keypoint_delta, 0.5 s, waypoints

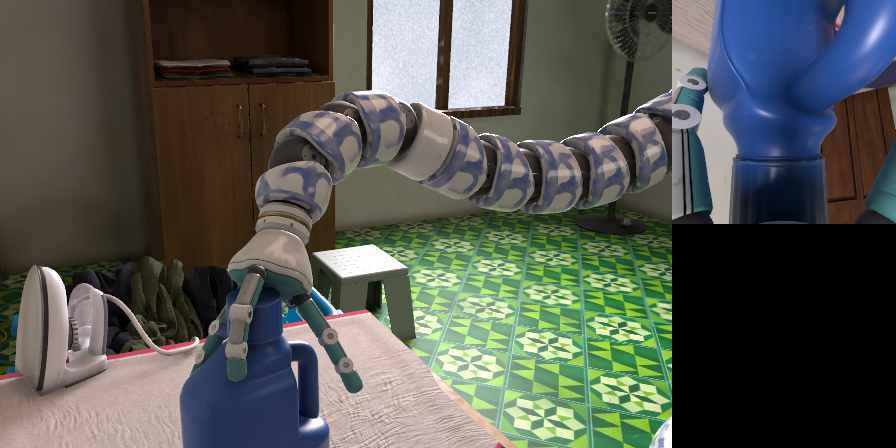R -90 334 587, -20 72 -66, 73 -35 -59, 132, tips 0 -78 149, 98 56 127, -25 20 150. Camera 557, 0 29 96, 100 0 0

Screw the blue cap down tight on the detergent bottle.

R501517501515491484483502510t500540506i500500500m507481494
